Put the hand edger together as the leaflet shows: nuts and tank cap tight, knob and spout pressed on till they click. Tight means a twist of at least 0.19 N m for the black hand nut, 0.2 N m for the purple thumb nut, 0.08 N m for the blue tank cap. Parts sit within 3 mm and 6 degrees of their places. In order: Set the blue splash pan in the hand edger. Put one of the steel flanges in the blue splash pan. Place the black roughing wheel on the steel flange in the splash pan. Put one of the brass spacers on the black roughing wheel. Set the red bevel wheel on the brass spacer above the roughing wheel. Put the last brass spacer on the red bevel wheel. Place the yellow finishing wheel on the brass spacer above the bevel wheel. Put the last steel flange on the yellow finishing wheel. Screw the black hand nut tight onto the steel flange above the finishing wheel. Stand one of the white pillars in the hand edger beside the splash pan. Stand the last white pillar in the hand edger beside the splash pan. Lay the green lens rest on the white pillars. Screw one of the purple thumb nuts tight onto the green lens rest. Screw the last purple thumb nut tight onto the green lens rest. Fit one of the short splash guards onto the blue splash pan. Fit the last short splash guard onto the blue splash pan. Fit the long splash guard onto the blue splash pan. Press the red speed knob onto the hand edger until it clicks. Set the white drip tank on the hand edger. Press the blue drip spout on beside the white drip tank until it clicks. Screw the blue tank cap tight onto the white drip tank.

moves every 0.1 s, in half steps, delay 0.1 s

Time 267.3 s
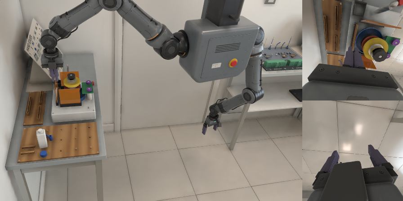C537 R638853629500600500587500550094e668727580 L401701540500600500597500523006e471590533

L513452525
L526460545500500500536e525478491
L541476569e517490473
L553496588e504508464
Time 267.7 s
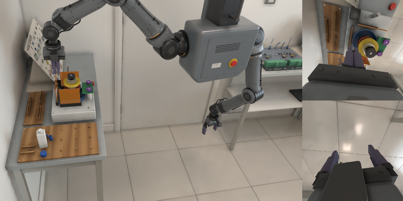C537 R638853629500600500587500550094e668727580 L404692546500600500597500523006e476585533

L557514596e485526463
L557524601e468542469
L556534597e463538494
L556542595e466528522
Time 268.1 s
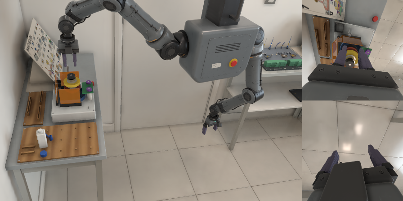C537 R638852629500600500587500550094e668727580 L417693566499600500597501523043e474590525

L552554590
L548566583
L543580573
L536592560
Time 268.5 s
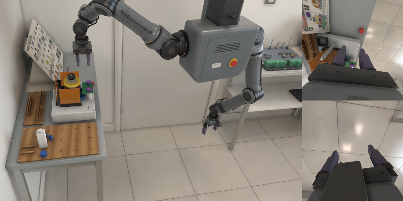C537 R638853629500600500587500550094e668727580 L428705586500600500597500523042e466596532

L524600542500500500500
L516600526
L507580512
L502554504
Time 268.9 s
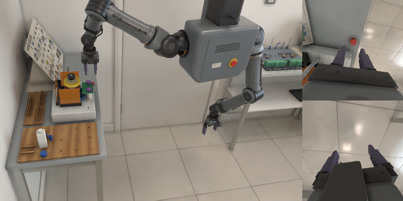C537 R638852629500600500587500550094e668727580 L434727596500600499597500523042e457609543

L498526501
L499508498
hold
hold
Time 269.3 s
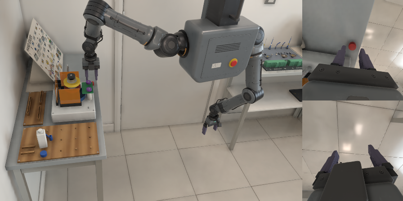C537 R638852629500600500587500550094e668727580 L434734597500600500597500523042e455613546

L498516501
L496534502
L499540503502500499500
L500534500
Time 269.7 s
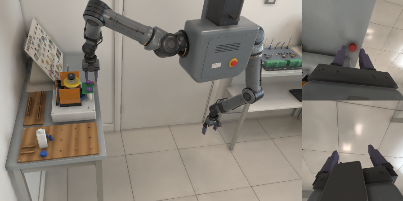C537 R638853629500600500587500550094e668727580 L434738597500600500597500523042e454615547

L500520500
hold
L498500501
L499500498500500500460
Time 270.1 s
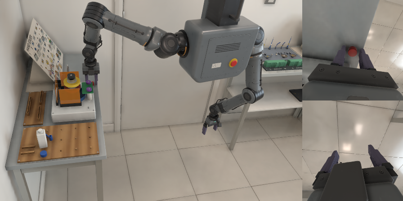C537 R638852629500600500587500550094e668727580 L434743597500600500597500523042e452618548

L499500498500500500460
L500500500500500500460
hold
L500500500500500500469
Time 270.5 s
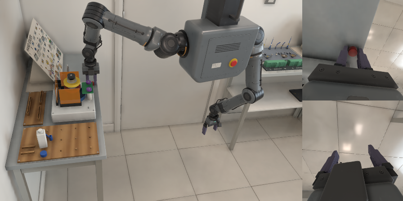C537 R638853629500600500587500550094e668727580 L434743597500600501597500523028e452618548

hold
hold
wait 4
L500478500
L501450497
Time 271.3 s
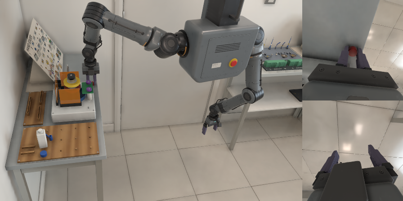C537 R638853629500600500587500550094e668727580 L434742597500600500597500523027e452618548

L502422483
L504402464
L507402444e543432435
L510414425
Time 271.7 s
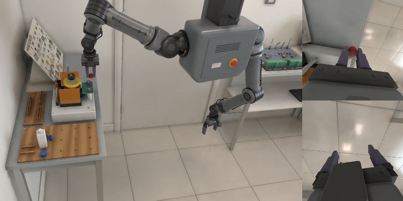C537 R638853629500600500587500550094e668727580 L434724592500600501597500523027e457609539

L512428406
L514442393497502499500
L516456383
L516466381e570472418
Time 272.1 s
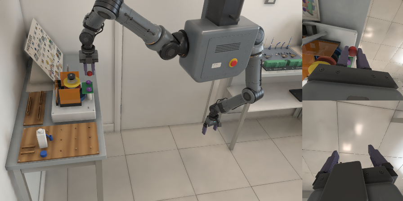C537 R638853629500600500587500550094e668727580 L437709570500600500597500522027e470595522

L516476379e564502403
L516488379e560518403
L516506381e556512426
L515524386e548502454
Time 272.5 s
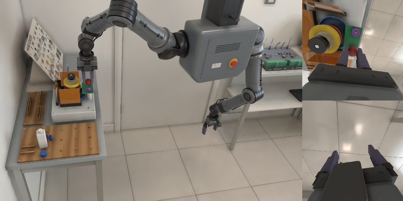C537 R638852628500600500587500550094e668727580 L441705543500600501597500522027e485593501

L511548409e522510473
L507568435
L504566464
L502554486
